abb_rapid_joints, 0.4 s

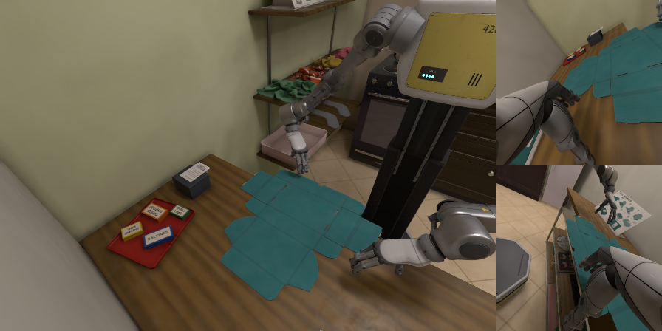R joints -31 36 6 126 65 -68 -54, 287 -394 901, 1 -1 -100, 57 82 0, 104, tips 9 -10 133, 25 111 135, 7 112 136, -11 113 131. L joints 37 37 -66 99 41 -36 12, 591 44 924, 6 -12 -99, -54 83 -13, 104, tips 9 10 133, 25 -112 135, 6 -113 135, -11 -113 131. Torso joints 931. Base. Camera 1059 24 1599, -56 -54 -63, -65 75 -7
T_ROB_R: MoveAbsJ [-31.4,35.5,6.5,125.8,64.7,-68.5,-53.7], vmax, fine, tool0;
T_ROB_R: g_MoveTo 103.7;
T_ROB_R: Set_thumb [8.7,-10.1,133.0];
T_ROB_R: Set_index [24.9,111.3,135.2];
T_ROB_R: Set_middle [6.8,112.2,135.7];
T_ROB_R: Set_ring [-11.4,113.1,131.3];
T_ROB_L: MoveAbsJ [36.5,37.1,-65.8,98.7,40.9,-36.2,11.8], vmax, fine, tool0;
T_ROB_L: g_MoveTo 103.7;
T_ROB_L: Set_thumb [8.7,10.1,133.0];
T_ROB_L: Set_index [24.8,-112.4,134.9];
T_ROB_L: Set_middle [6.3,-113.1,135.0];
T_ROB_L: Set_ring [-11.3,-113.2,131.3];
Set_torso [931.2];
Set_base [0.0,0.0,0.0];

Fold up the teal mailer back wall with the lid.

T_ROB_R: MoveAbsJ [-31.8,36.0,6.5,125.8,65.8,-68.6,-54.6], vmax, fine, tool0;
T_ROB_R: Set_thumb [8.8,-9.9,133.1];
T_ROB_R: Set_index [24.5,112.4,135.2];
T_ROB_R: Set_middle [6.8,112.0,135.7];
T_ROB_R: Set_ring [-11.4,113.0,131.4];
T_ROB_L: MoveAbsJ [43.2,41.1,-72.0,95.9,57.5,-27.1,-3.0], vmax, fine, tool0;
T_ROB_L: Set_thumb [8.8,9.9,133.1];
T_ROB_L: Set_index [24.9,-112.5,134.8];
Set_base [-0.1,0.1,0.0];
